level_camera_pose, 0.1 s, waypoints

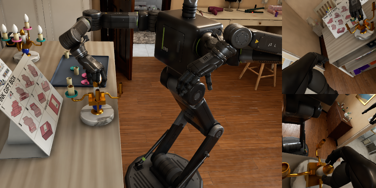R -172 607 1064, 0 100 0, 95 0 -32, 33, tips 15 23 125, 24 70 125, 6 71 126, -10 40 66, -21 39 60. L 213 469 815, -1 100 0, 97 1 23, 96, tips 15 12 123, 21 -106 124, 4 -106 125, -13 -107 122, -28 -104 102. Base. Camera 1652, 3 52 85, 100 -5 0
R457652516500600500595500468033t500500500i500500500m500500500r500500500l500500500 L553617454499600500597501523096t500500500i500500500m500500500r500500500l500500500 B500500500

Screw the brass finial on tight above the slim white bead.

R457652516500600501600500506032t500500499l500501499 L553617454500600500597500523096 B500499500
